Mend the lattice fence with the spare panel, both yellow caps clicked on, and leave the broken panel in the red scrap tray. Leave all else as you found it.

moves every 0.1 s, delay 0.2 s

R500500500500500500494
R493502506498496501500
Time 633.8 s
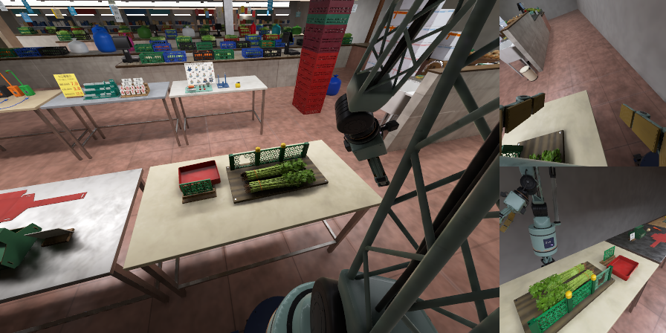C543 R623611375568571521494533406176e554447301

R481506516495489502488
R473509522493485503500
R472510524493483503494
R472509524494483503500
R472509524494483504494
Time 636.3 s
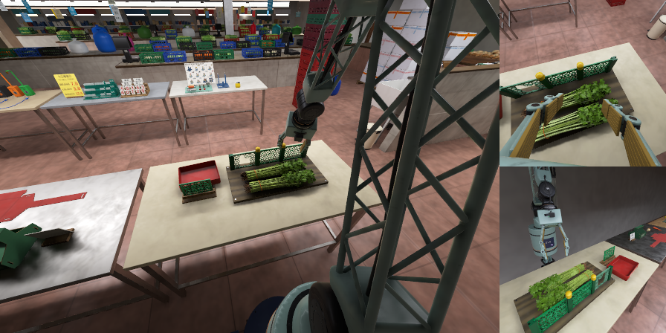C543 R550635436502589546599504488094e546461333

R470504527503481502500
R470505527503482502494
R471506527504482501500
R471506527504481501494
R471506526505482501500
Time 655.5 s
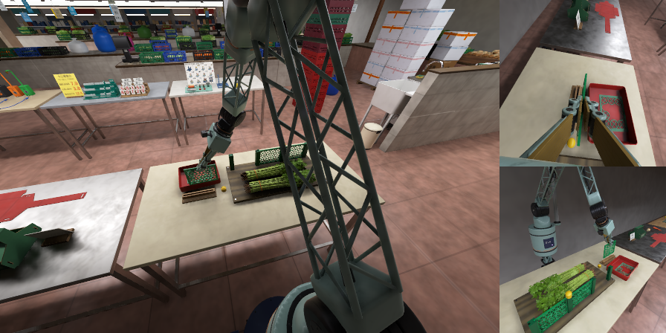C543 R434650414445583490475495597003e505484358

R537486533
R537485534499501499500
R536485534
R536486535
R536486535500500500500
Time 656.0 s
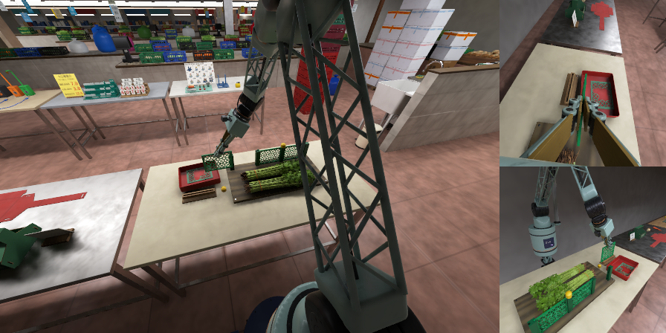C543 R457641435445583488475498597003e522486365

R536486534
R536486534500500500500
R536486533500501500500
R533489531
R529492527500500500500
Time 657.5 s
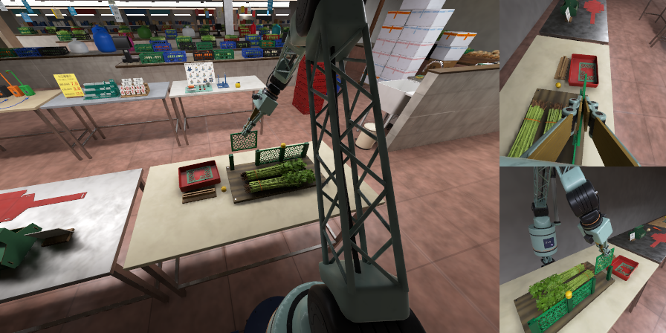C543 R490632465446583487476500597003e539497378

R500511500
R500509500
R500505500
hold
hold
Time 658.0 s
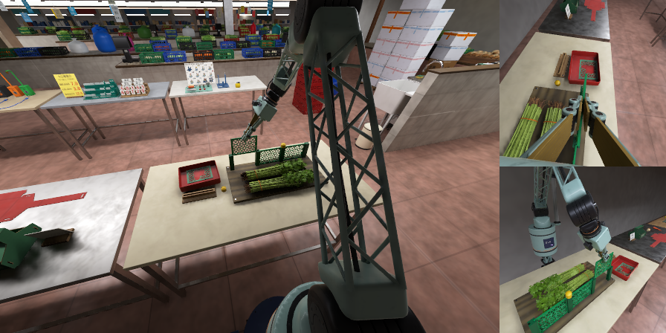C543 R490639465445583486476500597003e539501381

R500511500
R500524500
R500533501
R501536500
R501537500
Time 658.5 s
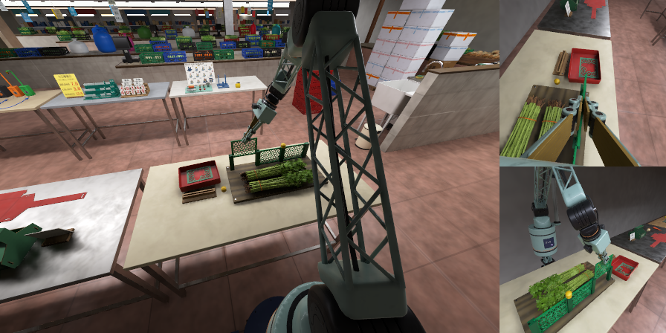C543 R490645465446583486476500597003e539503383

R500536500
R500530500
R500524500
R500517500
R500512500
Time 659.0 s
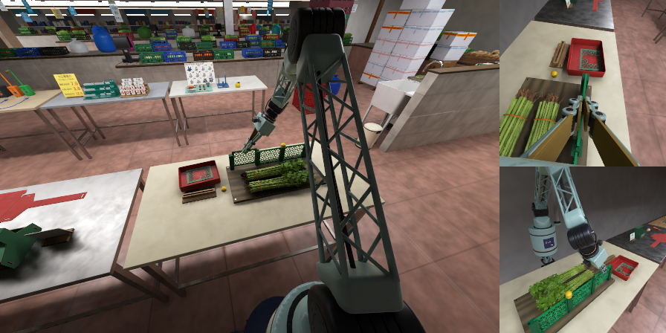C543 R490664465445582486475500597003e539514390

R500505500
hold
hold
R500502500500500499522
hold
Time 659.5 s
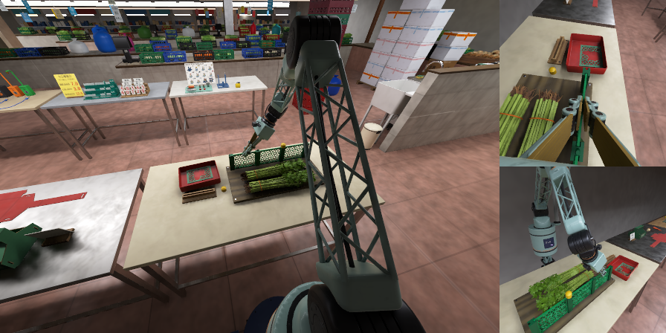C543 R490669465445582486476500597003e539517392

hold
hold
hold
hold
hold
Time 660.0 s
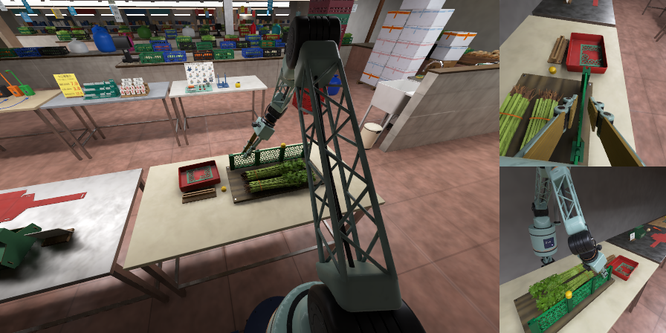C543 R490670465446583486476500597028e539517393

hold
R500489500
R500478499500500500504
R497467494
R492466487500501500510
R484477474500502500500
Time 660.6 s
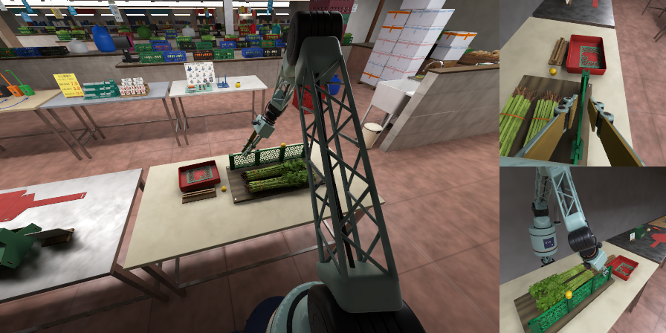C543 R490663465446583487476500597030e539511389

R478492464499502500504
R475506460499502500500
R475512459499501501505
R476513460499501501500
R475514461499501500505
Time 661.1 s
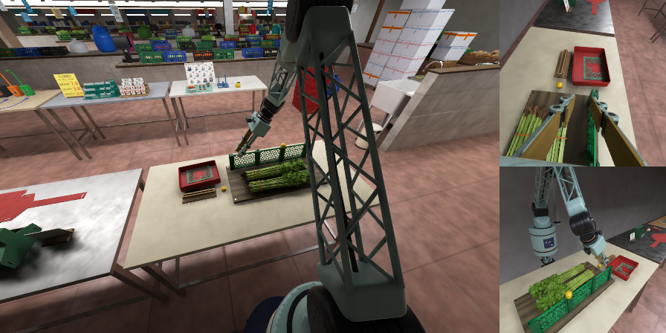C543 R481657450445583489480499598042e533499379

R475515460499501500500
R476517461499501500505
R479524465499501500500
R482531470499501500503
R487536479499501500500
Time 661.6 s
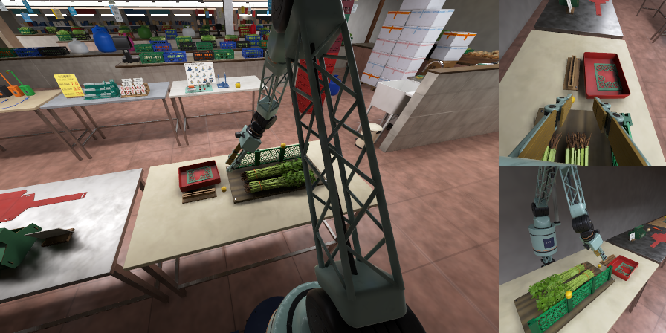C543 R467665428444583492483499599058e524494374

R492535487499501500500
R497529494
R499520498
R500510499
hold
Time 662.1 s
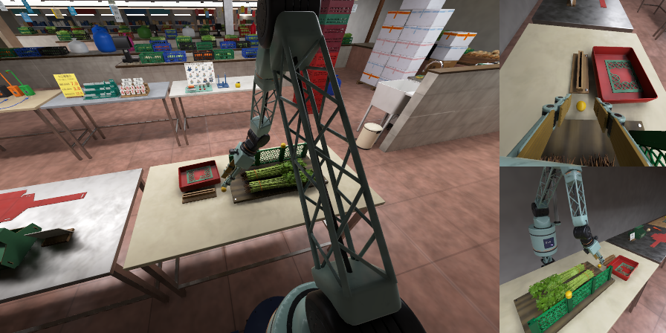C543 R461684418444583492485500599061e517505381

hold
hold
R498505500500500500495
R495509500500501500491
R494511500
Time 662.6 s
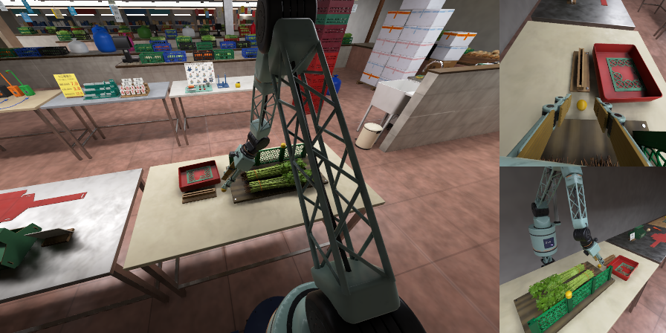C543 R460685418444583492485500599061e516506382

R495508499500500500500
hold
hold
hold
hold
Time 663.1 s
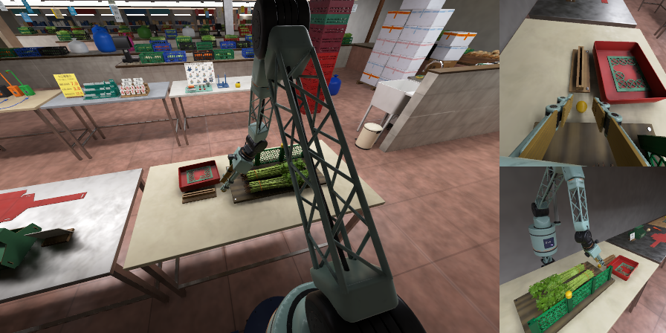C543 R458689417444583492486500599052e515509384

R500510500500500500494
R500518500500500500489
R499519500
R500513500
R500506500
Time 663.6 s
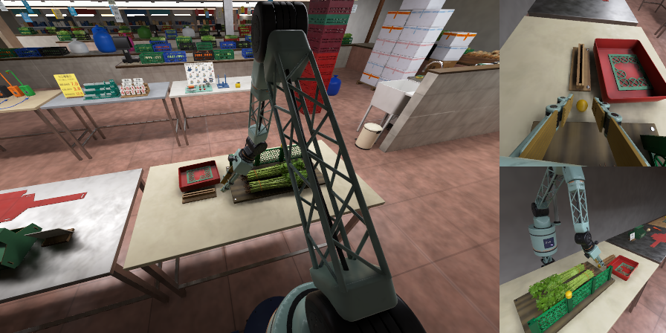C543 R458693417444583492486500599046e514512386

R500503500
hold
R500500500500500500460
hold
hold
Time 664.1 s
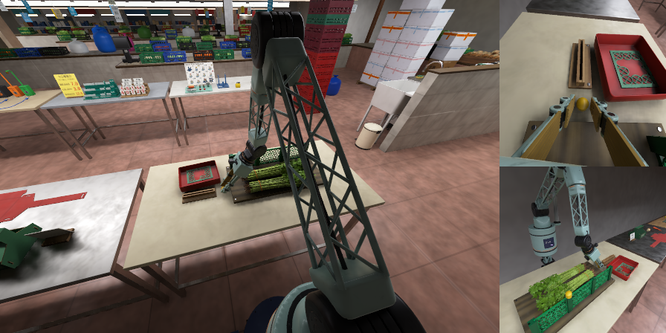C543 R458697418444583492486500599041e514515388

hold
hold
hold
hold
hold
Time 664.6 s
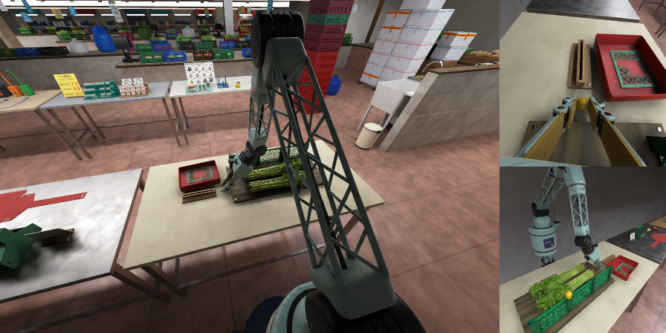C543 R458697418444583492486500599030e514515388

R500488500500502500500
R501475501500503500500
R504462502500506499500
R507456507500510500500
R513455512499513500500
R518458519499515500500
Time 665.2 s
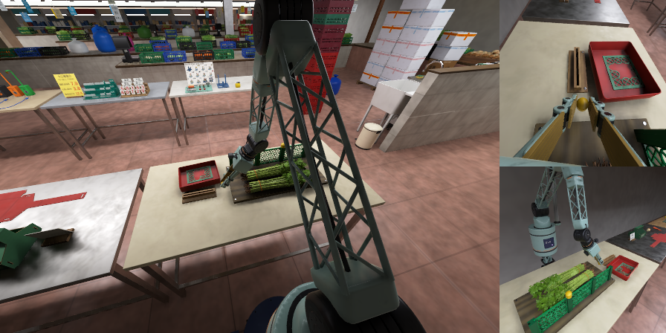C543 R460682419444583498496499600030e517502379

R524466525499516501500
R530472529500517501500
R533479533501517500500
R534484534501517499500
R535487535501517499500
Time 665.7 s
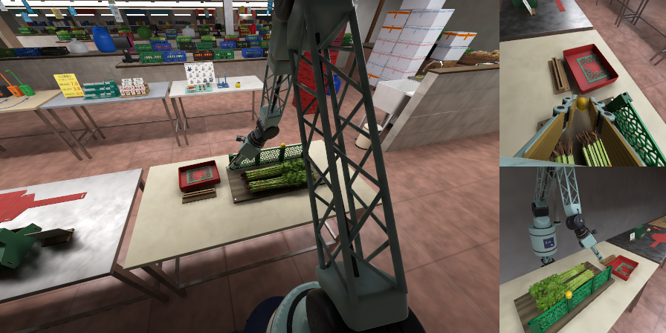C543 R472665431445582513524501597030e525490369

R536488535501517499500
R536489535501517499500
R536489536501517499500
R536488536501517499500
R535489535501517499500
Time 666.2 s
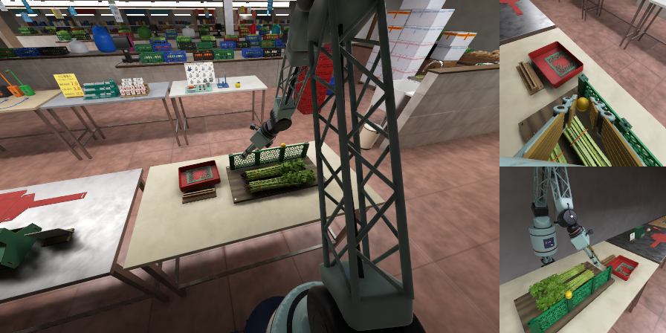C543 R492658450452583529553501585030e536486367

R533491533501516499500
R529495529501515499500
R520501520502512499500
R511506512502509499500
R505505506
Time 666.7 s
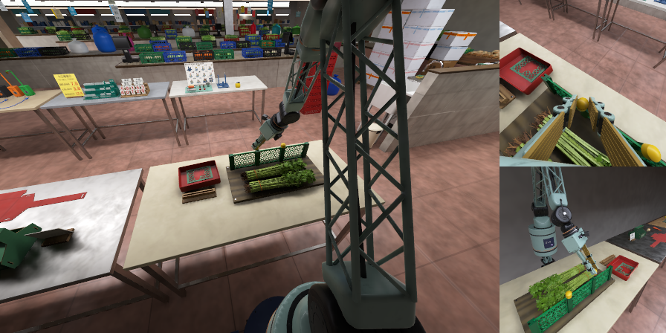C543 R510653467461583541575502567030e542485366

R501502502
R500500500500500499500
hold
hold
R500505500
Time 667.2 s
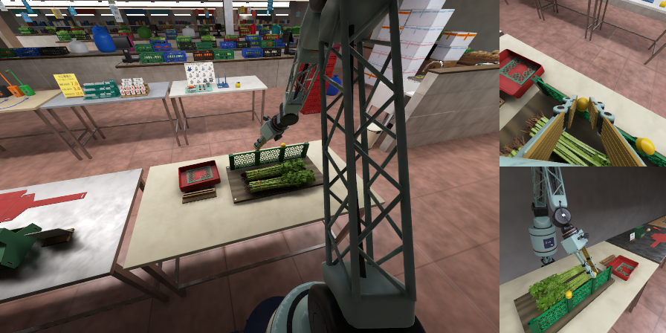C543 R512655469465582544578500562030e542486367

R499510500
R499511500
R500510499
R500508500
R500508500
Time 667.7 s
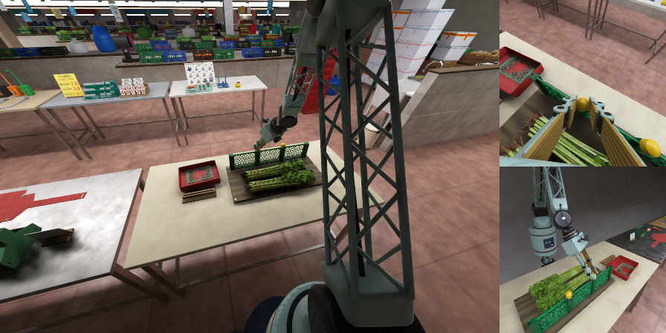C543 R512659469465583544578500562030e542488369

R500509499
R500511500
R500511500
hold
hold
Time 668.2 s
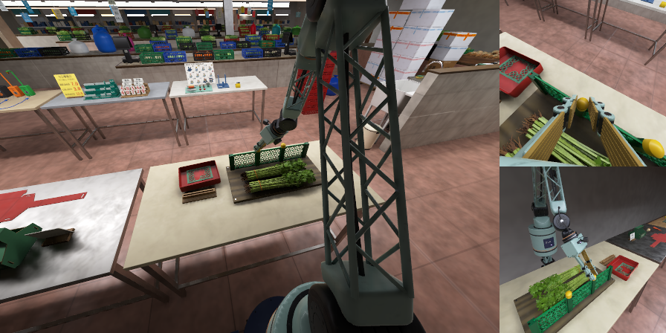C543 R512660469464582545578500562030e542490371

R500507500
R500503500
R500500500
R500498500
R500497500
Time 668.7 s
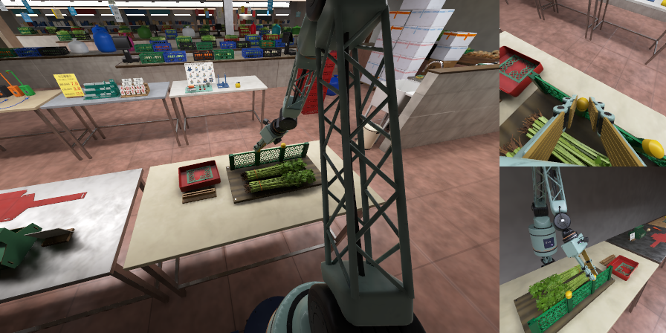C543 R512660469464582544578500562030e542489371

hold
hold
R500499500500500500522
R500500500
hold
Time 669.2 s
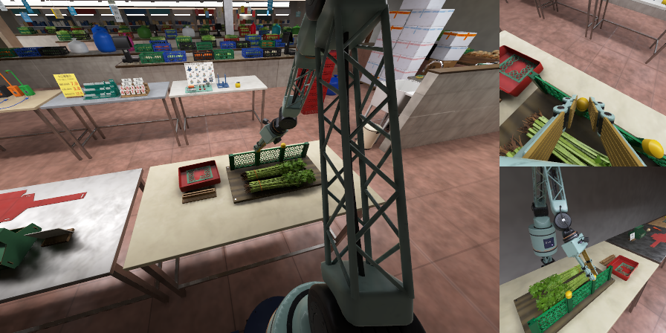C543 R512660469465583544578500562030e542489370

R501499499501500500524
R502489498
R503477497500500500522
R505463493
R507455491499500500526
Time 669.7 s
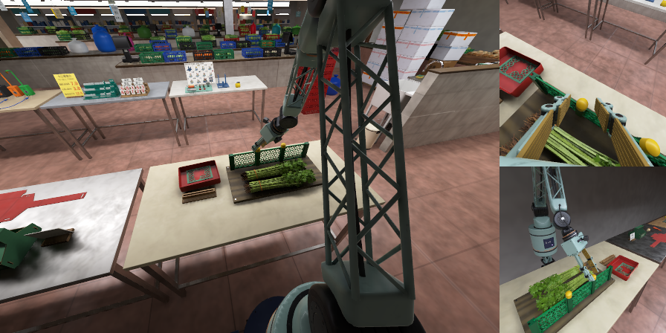C543 R512657468465582545578500562067e542488369

R509450488
R510451487499500500521
R509455487
R509459487500499500512
R508468490
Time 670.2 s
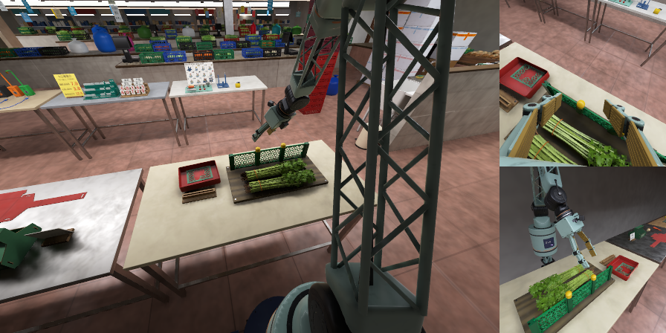C543 R517629462465582545579500562113e545469347

R505477493499500500500
R502489498
hold
R500501500
hold
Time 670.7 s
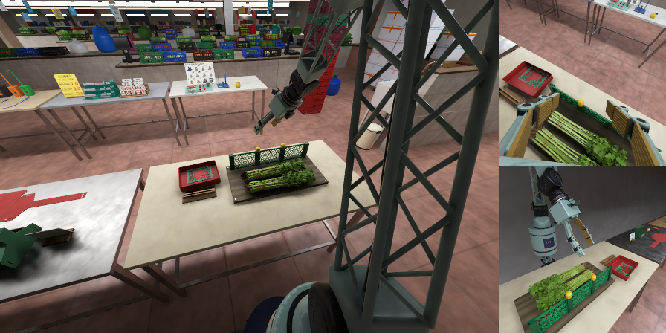C543 R520618459465583544578500562120e546464339

hold
hold
hold
hold
hold
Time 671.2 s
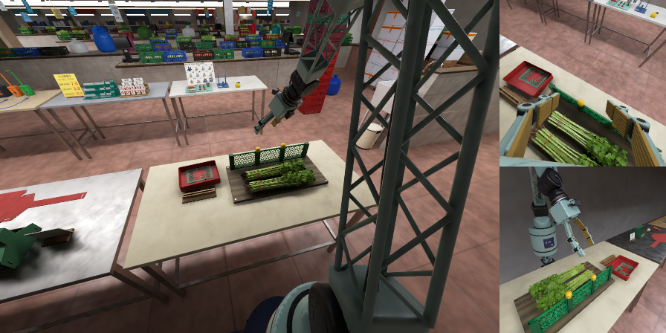C543 R520618459465583544578500562120e546464339

hold
hold
hold
hold
hold
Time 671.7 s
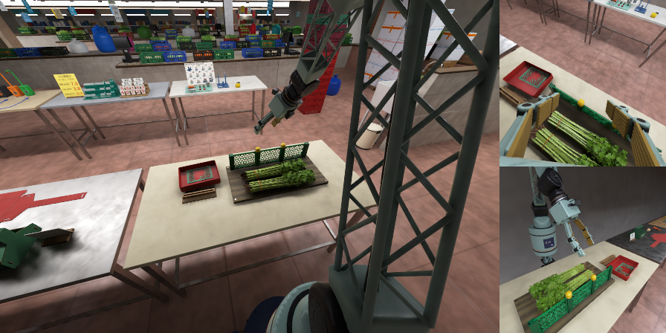C543 R520618459465583544578500562120e546464339

hold
hold
hold
hold
hold
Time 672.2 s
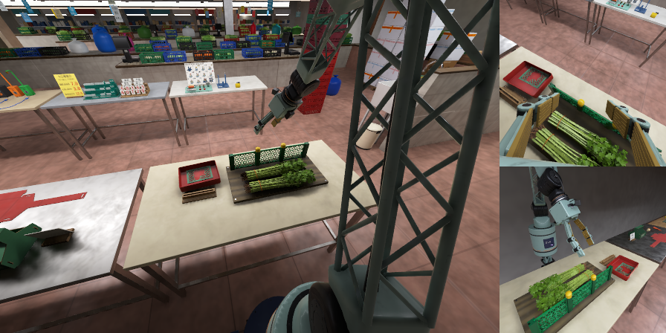C543 R520618459465583544578500562120e546464339

done
